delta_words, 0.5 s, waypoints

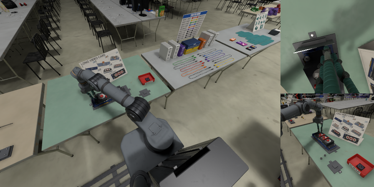R -445 750 512, 0 100 -1, -84 0 54, 25. Base. Camera 800, 0 81 59, 100 0 0

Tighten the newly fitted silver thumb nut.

R left 1 up 10 tipaway 0
